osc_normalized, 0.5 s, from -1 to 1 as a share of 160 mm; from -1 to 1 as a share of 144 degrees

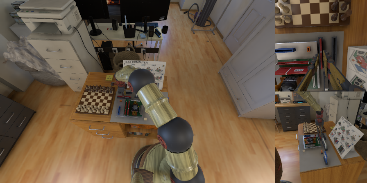R 560 445 68, 0 -1 -100, 99 12 0, 16. Camera 48 211 964, 54 10 -84, 18 -98 0

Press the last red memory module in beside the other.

[0.004, -0.001, -0.077, 0.000, 0.000, 0.000, 0.76]
